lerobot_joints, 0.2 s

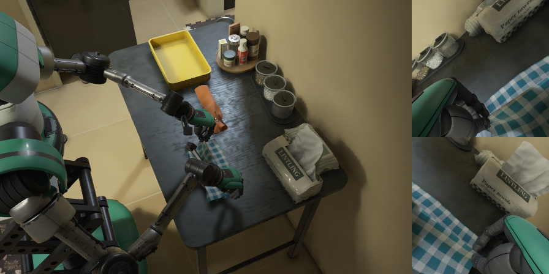R joints 33 39 -34 101 28 -71 32, 549 -205 43, -5 -1 -100, 100 6 -5, 0, tips 16 42 122, 21 56 125, 4 57 124, -13 52 122, -28 54 109. L joints 58 21 -67 89 24 -76 59, 558 14 47, -5 0 -100, -100 3 5, 0, tips 16 -40 125, 21 -53 126, 4 -50 127, -13 -47 122, -28 -49 109. Torso joints 241. Base. Camera 278 -775 1127, 21 58 -79, 93 -37 -2
{"right_j1.pos": 33.2, "right_j2.pos": 38.8, "right_j3.pos": -34.3, "right_j4.pos": 101.3, "right_j5.pos": 28.4, "right_j6.pos": -70.9, "right_j7.pos": 32.0, "right_grip.pos": 0, "right_thumb_x.pos": 16.4, "right_thumb_y.pos": 41.8, "right_thumb_z.pos": 122.1, "right_index_x.pos": 20.9, "right_index_y.pos": 56.2, "right_index_z.pos": 124.7, "right_middle_x.pos": 4.5, "right_middle_y.pos": 56.7, "right_middle_z.pos": 124.4, "right_ring_x.pos": -12.8, "right_ring_y.pos": 52.4, "right_ring_z.pos": 121.9, "right_little_x.pos": -27.9, "right_little_y.pos": 54.3, "right_little_z.pos": 109.2, "left_j1.pos": 58.0, "left_j2.pos": 21.1, "left_j3.pos": -67.1, "left_j4.pos": 88.9, "left_j5.pos": 24.4, "left_j6.pos": -76.2, "left_j7.pos": 59.3, "left_grip.pos": 0, "left_thumb_x.pos": 15.8, "left_thumb_y.pos": -39.9, "left_thumb_z.pos": 125.3, "left_index_x.pos": 20.8, "left_index_y.pos": -53.3, "left_index_z.pos": 126.4, "left_middle_x.pos": 3.7, "left_middle_y.pos": -49.9, "left_middle_z.pos": 126.7, "left_ring_x.pos": -12.9, "left_ring_y.pos": -47.4, "left_ring_z.pos": 122.1, "left_little_x.pos": -27.5, "left_little_y.pos": -48.9, "left_little_z.pos": 109.2, "t1.pos": 240.8, "forward.pos": 0.0, "left.pos": 0.0, "turn_left.pos": 0.0}

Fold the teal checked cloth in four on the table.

{"right_j1.pos": 31.9, "right_j2.pos": 38.3, "right_j3.pos": -34.8, "right_j4.pos": 99.9, "right_j5.pos": 25.6, "right_j6.pos": -66.7, "right_j7.pos": 32.5, "right_grip.pos": 0, "right_thumb_x.pos": 16.3, "right_thumb_y.pos": 49.0, "right_thumb_z.pos": 119.2, "right_index_x.pos": 20.6, "right_index_y.pos": 51.0, "right_index_z.pos": 122.6, "right_middle_x.pos": 4.5, "right_middle_y.pos": 54.4, "right_middle_z.pos": 123.4, "right_ring_x.pos": -12.8, "right_ring_y.pos": 52.3, "right_ring_z.pos": 121.9, "right_little_x.pos": -27.9, "right_little_y.pos": 54.2, "right_little_z.pos": 109.2, "left_j1.pos": 57.0, "left_j2.pos": 20.6, "left_j3.pos": -68.2, "left_j4.pos": 87.0, "left_j5.pos": 20.8, "left_j6.pos": -73.0, "left_j7.pos": 60.4, "left_grip.pos": 0, "left_thumb_x.pos": 16.3, "left_thumb_y.pos": -57.8, "left_thumb_z.pos": 118.7, "left_index_x.pos": 19.9, "left_index_y.pos": -42.4, "left_index_z.pos": 122.3, "left_middle_x.pos": 4.6, "left_middle_y.pos": -42.5, "left_middle_z.pos": 122.9, "left_ring_x.pos": -12.9, "left_ring_y.pos": -48.1, "left_ring_z.pos": 122.0, "left_little_x.pos": -27.5, "left_little_y.pos": -49.4, "left_little_z.pos": 109.2, "t1.pos": 240.9, "forward.pos": 0.0, "left.pos": -0.2, "turn_left.pos": 0.0}
